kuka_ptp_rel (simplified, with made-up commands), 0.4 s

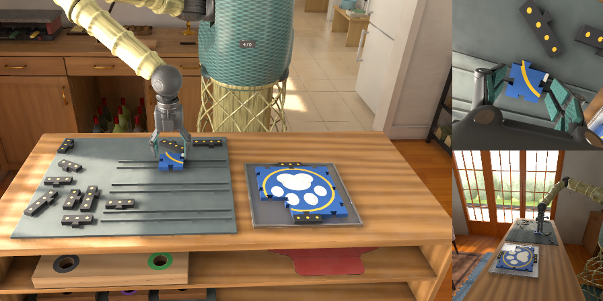R joints 116 48 47 119 -86 -62 58, 635 -231 57, 0 0 -100, -9 100 0, 83. Torso joints 681. Base. Camera 1681 -42 725, -85 -2 -53, -3 100 2

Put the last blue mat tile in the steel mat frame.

PTP_REL {A1 -0.91, A2 -0.63, A3 -0.75, A4 -0.51, A5 -0.62, A6 0.84, A7 0.70}
